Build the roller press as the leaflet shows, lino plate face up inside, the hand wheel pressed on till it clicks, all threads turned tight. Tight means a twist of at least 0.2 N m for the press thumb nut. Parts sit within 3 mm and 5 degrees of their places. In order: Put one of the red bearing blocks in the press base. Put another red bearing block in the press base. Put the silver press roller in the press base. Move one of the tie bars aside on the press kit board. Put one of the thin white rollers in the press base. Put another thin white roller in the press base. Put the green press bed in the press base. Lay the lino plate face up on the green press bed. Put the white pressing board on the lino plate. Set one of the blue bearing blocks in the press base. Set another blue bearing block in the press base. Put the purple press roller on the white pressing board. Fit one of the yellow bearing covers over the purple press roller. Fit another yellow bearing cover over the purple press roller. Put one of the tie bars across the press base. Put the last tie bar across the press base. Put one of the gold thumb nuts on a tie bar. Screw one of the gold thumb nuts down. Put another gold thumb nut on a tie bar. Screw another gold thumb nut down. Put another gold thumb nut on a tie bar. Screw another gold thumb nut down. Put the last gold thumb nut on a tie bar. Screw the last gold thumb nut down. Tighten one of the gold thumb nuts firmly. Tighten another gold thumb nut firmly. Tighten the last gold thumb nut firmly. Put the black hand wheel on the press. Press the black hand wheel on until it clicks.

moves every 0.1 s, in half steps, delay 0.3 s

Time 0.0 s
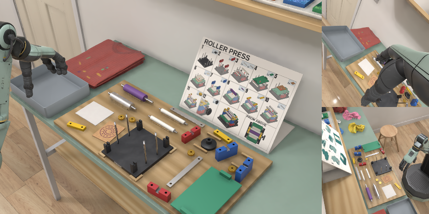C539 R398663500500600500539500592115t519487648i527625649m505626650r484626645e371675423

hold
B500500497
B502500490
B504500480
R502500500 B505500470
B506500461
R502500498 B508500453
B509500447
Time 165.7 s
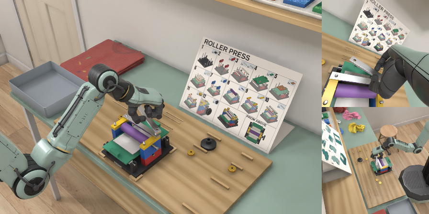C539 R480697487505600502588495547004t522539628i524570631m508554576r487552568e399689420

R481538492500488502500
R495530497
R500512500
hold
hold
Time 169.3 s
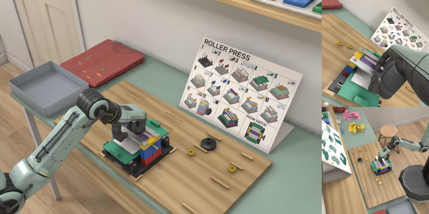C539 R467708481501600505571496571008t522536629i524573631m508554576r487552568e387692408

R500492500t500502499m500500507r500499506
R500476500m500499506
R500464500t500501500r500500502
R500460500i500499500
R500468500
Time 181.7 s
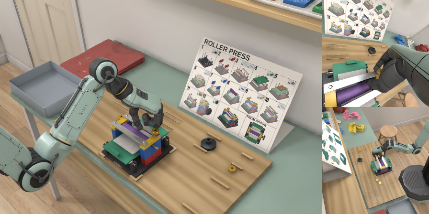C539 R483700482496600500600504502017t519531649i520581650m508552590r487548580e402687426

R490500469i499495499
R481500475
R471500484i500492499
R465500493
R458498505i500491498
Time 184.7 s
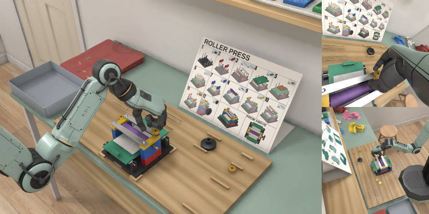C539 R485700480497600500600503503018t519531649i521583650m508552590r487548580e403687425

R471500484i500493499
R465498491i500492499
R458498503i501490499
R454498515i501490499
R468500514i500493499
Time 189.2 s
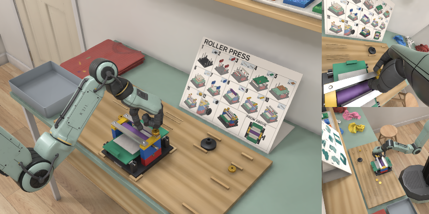C539 R483700482496600500600504502016t519531649i520580650m508552590r487548580e402687426

R491502467i498497500
R481500474
R471500484i500493499
R465500491i500492499
R458500503i501490498
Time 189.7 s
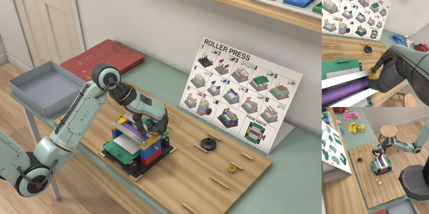C539 R484700475497600500600503502020t519531649i519587651m508552590r487548580e402688423

R454498515i501489498
R468498514
Ri499500500
Ri499504501
R500500498
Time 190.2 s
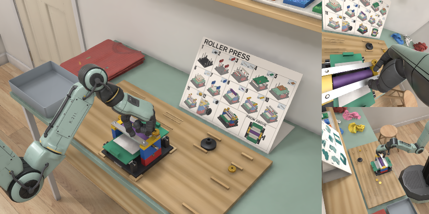C539 R475700475497600500600503502015t519530649i521578649m508552590r487548580e397690420

R501500504
R509500533i500501500
R521502554
R537502538
R546502506
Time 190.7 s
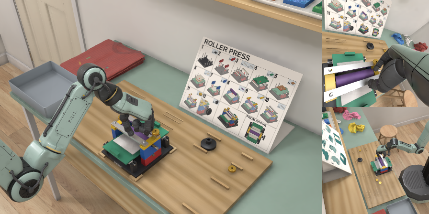C539 R475700477497600500600503502017t519531649i520581650m508552590r487548580e396690420

R537500481
R522498472
R509500469
R501502465
R490502469i499496499
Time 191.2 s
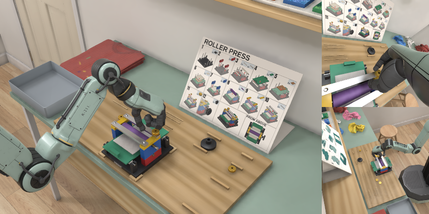C539 R484700481496600500600504503017t519531649i521581650m508552590r487548580e403687426

R481500475i499494499
R471500484i499493499
R463498490i500492499
R456498503i500490498
R457498521i501490498
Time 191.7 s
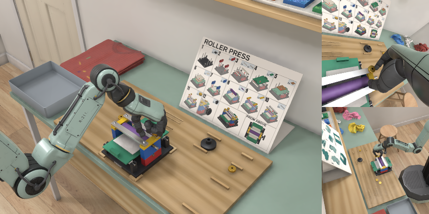C539 R483700474497600500600503502020t519531649i519587651m508552590r487548580e401688422

R480500547
R512502558i499502501
R537502536i499504501
R546502504
R537500481
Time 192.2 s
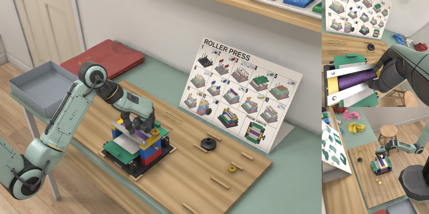C539 R476700480497600500600503502015t519530649i521577649m508552590r487548580e397689422

R522498472i500501500
R509500467
R502502464i499500500
R490502469
R483500476i499495499
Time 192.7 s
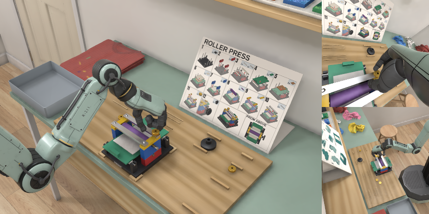C539 R485700480496600500600504503018t519531649i521584650m508552590r487548580e403687425

R474500478i500493499
R470498479i500492499
R459498500i500492499
R454498525i500495499
R477500550i500501500
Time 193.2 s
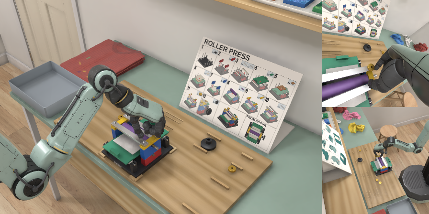C539 R482700473497600500600503502019t519530649i519585651m508552590r487548580e400689421

R510502561
R537502538
R548502504
R539502480
R522500472
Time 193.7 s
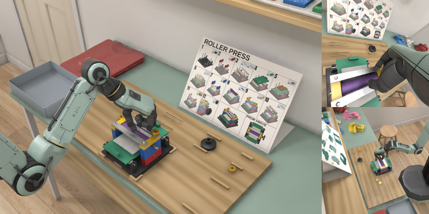C539 R479700483497600499600503502017t519531649i520581650m508552590r487548580e401688426

R511500470i499502500
R503500466i498501500
R502500464
R500498463i499496499
R478498469i500496499
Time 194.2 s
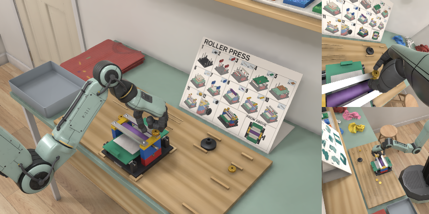C539 R485700479497600500600503503019t519531649i521585651m508552590r487548580e403687425

R455500480i500498500
R447500507
R453500529
R472500525
hold
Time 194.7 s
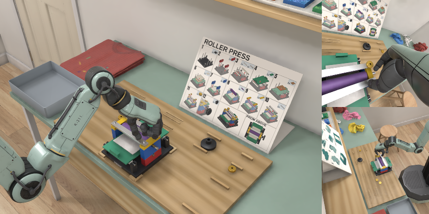C539 R479700471497600500600503502017t519531649i520582650m508552590r487548580e398690419

R500500500
hold
hold
hold
R500496500
